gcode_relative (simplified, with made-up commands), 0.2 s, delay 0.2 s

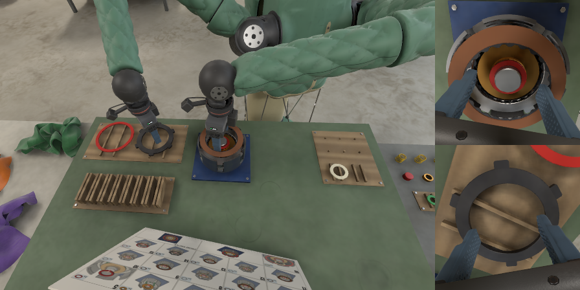R 328 -677 46, 0 0 -100, -93 -37 0, 69. L 459 -458 113, 0 0 -100, -86 50 0, 73. Camera 838 -536 629, -56 10 -82, 24 97 -5

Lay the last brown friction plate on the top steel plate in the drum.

T1 G91 G1 X-0.8 Y0.5 Z-12.8
T2 G91 G1 X-1.1 Y1.4 Z-0.8 A0.0 B0.0 C0.0 S74.9
